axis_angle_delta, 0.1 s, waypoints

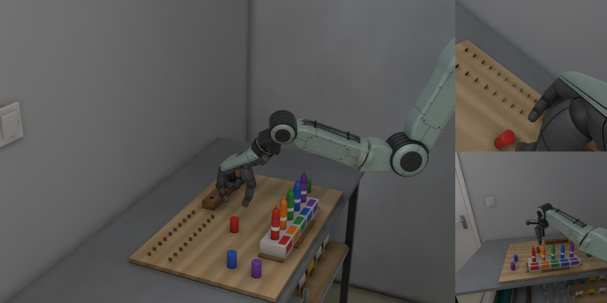R 578 350 111, 0 -1 -100, 98 19 0, 23, tips 20 27 148, 20 85 150, 8 53 90, -14 48 79. Base. Camera -293 1582 899, 54 -74 -39, -81 -59 0

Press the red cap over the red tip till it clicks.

position: 0.0 0.0 -0.2; rotation: 0.84 -0.53 -0.06 0.4; gripper: 2.2; thumb: 0.1 0.0 0.0; index: 0.0 0.0 0.0; middle: 0.0 -0.1 0.0; ring: 0.0 0.0 -0.1
base: 0.0 0.0 0.0
